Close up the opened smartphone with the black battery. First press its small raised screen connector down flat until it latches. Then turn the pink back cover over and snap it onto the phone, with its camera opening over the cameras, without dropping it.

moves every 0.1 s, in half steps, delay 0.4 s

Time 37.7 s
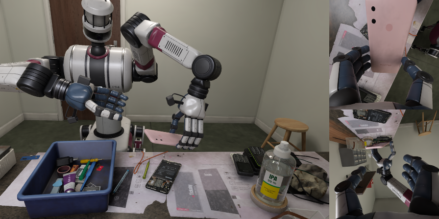C520 R469553392594534509490500600089t500446645i523552647m500553646r477552647e345543423 L517577395475597492456496590073t500551645i523459646m500460646r477460646e476497450

hold
hold
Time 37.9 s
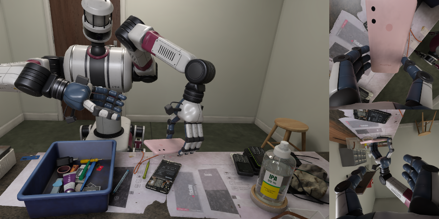C520 R468553392594534510490500599089t500446645i523552647m500553646r477552647e344543423 L517580393483598493440495580073t500551645i523459646m500460646r477460646e471500448

hold
hold
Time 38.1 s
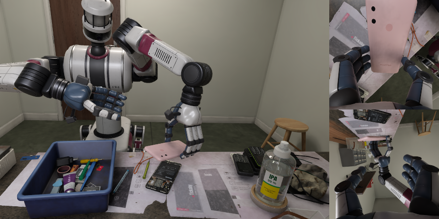C520 R468553392594534510490500599089t500446645i523552647m500553646r477552647e344543423 L517582392486599494434495575073t500551645i523459646m500460646r477460646e469502447

Le512484507
L501500501e531468518
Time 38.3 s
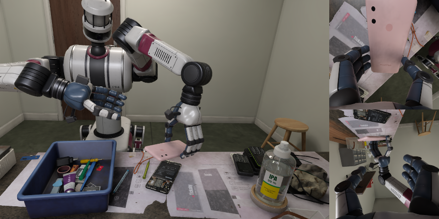C520 R468553392594534510490500599089t500446645i523552647m500553646r477552647e344543423 L517581392486599494434495575073t500551645i523459646m500460646r477460646e468502447

Le544456524
Le550460524
R499498499 Le547462527
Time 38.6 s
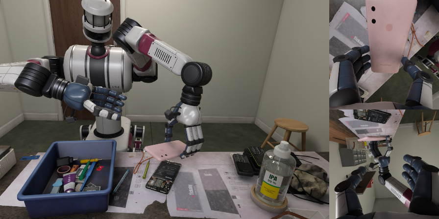C520 R468553392594534510490500599089t500446645i523552647m500553646r477552647e344543423 L517581392486599494434495575073t500551645i523459646m500460646r477460646e468502447

L499498501e545472521
hold
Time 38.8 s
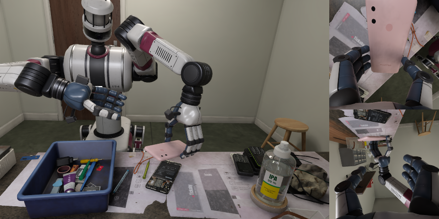C520 R468553392594534510490500599089t500446645i523552647m500553646r477552647e344543424 L517581392486599494434495575073t500551645i523459646m500460646r477460646e472499449

hold
hold
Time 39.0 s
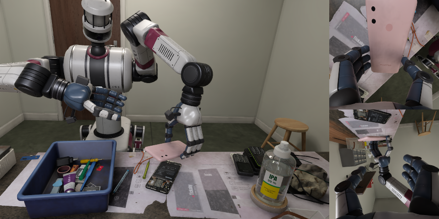C520 R468553392594534510490500599089t500446645i523552647m500553646r477552647e344543423 L517582392486599494434495575073t500551645i523459646m500460646r477460646e477494452

hold
hold
